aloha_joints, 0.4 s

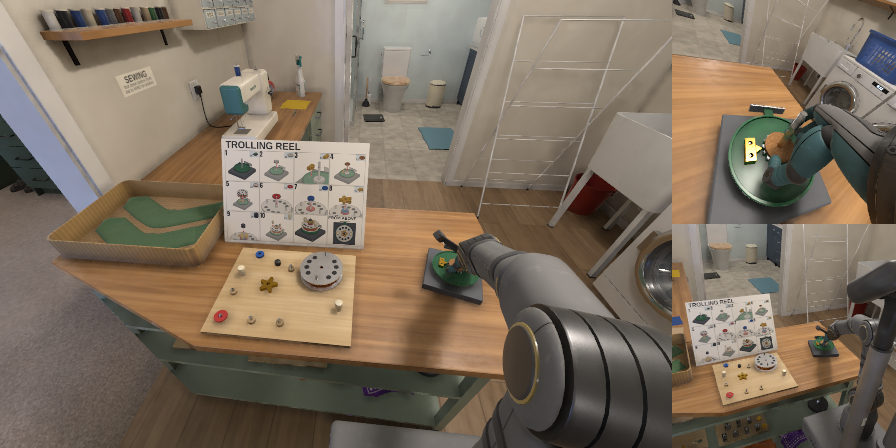R joints -11 4 -23 121 -33 18 76, 506 -102 43, 28 21 -94, 60 -80 0, 21, tips 14 15 91, 14 61 91, 5 38 53. Torso joints 385. Base. Camera 24 167 567, 76 7 -64, 9 -100 0
[-0.195, 0.077, -0.406, 2.108, -0.568, 0.306, 1.334, 0.27, 0.014, 0.015, 0.091, 0.014, 0.061, 0.091, 0.005, 0.038, 0.053, 0.385, 0.000, 0.000, 0.000]

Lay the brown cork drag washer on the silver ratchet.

[-0.195, 0.080, -0.403, 2.105, -0.560, 0.308, 1.329, 0.33, 0.013, 0.012, 0.091, 0.014, 0.063, 0.091, 0.005, 0.037, 0.053, 0.385, 0.000, 0.000, -0.001]
